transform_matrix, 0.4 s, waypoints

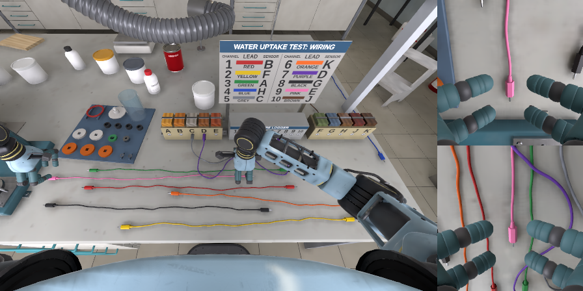R 399 -75 63, 0 -1 -100, 100 0 0, 29, tips 19 -23 109, 19 23 109, -19 23 109, -19 -23 109. L 391 618 61, 0 0 -100, -100 0 0, 29, tips 19 22 109, 19 -23 109, -19 -22 109, -19 22 109. Base. Head 0 56. Camera 123 10 643, 56 0 -83, 0 -100 1
right matrix: 0.003 1.000 0.005 0.399 1.000 -0.003 -0.007 -0.075 -0.006 0.005 -1.000 0.063; gripper: 0.029; thumb: 0.019 -0.023 0.109; index: 0.019 0.023 0.109; middle: -0.019 0.023 0.109; ring: -0.019 -0.023 0.109
left matrix: 0.000 -1.000 -0.004 0.391 -1.000 0.000 -0.001 0.618 0.001 0.004 -1.000 0.061; gripper: 0.029; thumb: 0.019 0.022 0.109; index: 0.019 -0.023 0.109; middle: -0.019 -0.022 0.109; ring: -0.019 0.022 0.109
base: 0.000 0.000 0.000
head: 0.001 0.981

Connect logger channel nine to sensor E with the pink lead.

right matrix: 0.003 1.000 0.004 0.400 1.000 -0.003 -0.004 -0.079 -0.004 0.004 -1.000 0.063; thumb: 0.019 -0.022 0.109; middle: -0.019 0.022 0.109
left matrix: 0.000 -1.000 -0.004 0.392 -1.000 0.000 0.002 0.613 -0.002 0.004 -1.000 0.063; index: 0.019 -0.022 0.109
base: 0.000 0.001 0.000
head: 0.003 0.979
